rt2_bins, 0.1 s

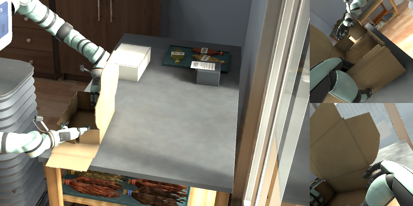R 436 -101 75, 0 97 -22, 100 2 7, 46, tips 19 -3 94, 12 74 96, 5 37 62. L 424 130 29, 1 -5 -100, -22 97 -5, 19, tips 12 -27 103, 18 -58 105, 4 -61 105. Base. Camera 942 -1353 982, -15 84 -51, 98 20 4

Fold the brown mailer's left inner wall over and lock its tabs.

0 128 128 128 128 128 128 112 128 128 128 128 128 128 128 128 128 128 128 128 127 128 128 255 128 128 128 128 129 128 128 128 128 128 128 128
